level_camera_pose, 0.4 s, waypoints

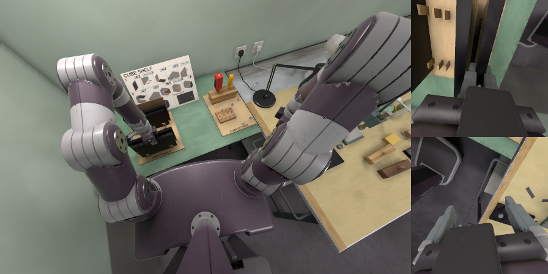R 314 584 303, 0 100 0, 57 -1 82, 94. L -281 753 320, 0 100 0, 38 0 -93, 16. Base. Camera 1712, 0 91 41, 100 0 0
R578646326500600500557499582094 L430688330500600500538500407016 B500500500

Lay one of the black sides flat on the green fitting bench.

L430652330500600500538501407000
